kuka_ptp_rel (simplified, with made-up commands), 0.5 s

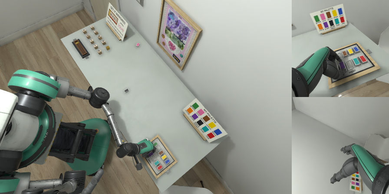R joints 60 -10 -6 127 -1 -89 101, 516 -99 558, 67 72 17, 74 -65 -13, 96, tips 15 -12 123, 21 106 124, 4 106 125, -13 107 122, -28 104 102. L joints 56 12 -59 81 7 -86 107, 621 17 33, 30 -29 -91, -69 -73 0, 15, tips 15 -26 124, 15 -67 125, 7 -44 64, -10 -42 57, -22 -41 52. Torso joints 269. Base. Camera 567 4 1004, -4 35 -94, 98 18 3

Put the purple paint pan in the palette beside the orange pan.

L: PTP_REL {A1 -0.78, A2 -0.29, A3 -0.37, A4 -1.14, A5 -0.75, A6 1.34, A7 0.50}
L: GRIP(0.5)
